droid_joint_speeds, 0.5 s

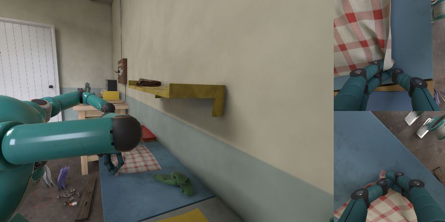R joints 120 47 -82 119 87 -83 -37, 419 -25 19, 10 0 -100, -71 71 -7, 0, tips 0 1 143, 12 1 147, -12 10 144. L joints 104 87 -74 128 -91 79 -130, 442 247 21, 9 0 -100, -96 27 -9, 0, tips 0 2 145, 12 -8 148, -12 -3 146. Torso joints 339. Base. Camera 335 -725 427, 42 89 -18, 91 -42 4

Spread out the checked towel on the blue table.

[0.01, 0.00, 0.01, 0.00, 0.01, -0.01, 0.00, 0.76, 0.000, -0.069, 0.015, 0.000, 0.064, 0.010, 0.000, 0.044, 0.006, 0.01, 0.00, 0.01, 0.00, 0.01, 0.01, 0.00, 0.77, 0.000, 0.078, 0.014, 0.000, -0.070, 0.011, 0.000, -0.065, 0.008, 0.000, 0.000, 0.000, 0.000]
